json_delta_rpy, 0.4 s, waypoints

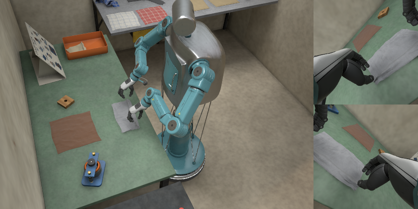R 375 -109 77, 0 0 -100, 100 0 0, 29, tips 15 25 124, 21 68 125, 4 68 125. L 373 96 76, 0 1 -100, -100 -1 0, 28, tips 15 -26 124, 21 -69 125, 4 -69 125. Base. Camera 679 1272 1512, -24 -64 -73, -95 32 3

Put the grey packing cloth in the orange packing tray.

{"right": {"position": {"x": -0.5, "y": 0.1, "z": 8.1}, "rotation": {"roll": 0.0, "pitch": 0.1, "yaw": 0.0}, "grip": 0.31, "thumb": {"thumb_x": 0.0, "thumb_y": -1.4, "thumb_z": 0.0}, "index": {"index_x": 0.0, "index_y": 1.5, "index_z": 0.0}, "middle": {"middle_x": 0.0, "middle_y": 2.0, "middle_z": 0.0}}, "left": {"position": {"x": 0.0, "y": 0.0, "z": 8.0}, "rotation": {"roll": 0.0, "pitch": 0.1, "yaw": 0.0}, "grip": 0.30, "thumb": {"thumb_x": -0.1, "thumb_y": 2.0, "thumb_z": 0.0}, "index": {"index_x": 0.0, "index_y": -1.4, "index_z": 0.0}, "middle": {"middle_x": -0.1, "middle_y": -0.6, "middle_z": 0.3}}}
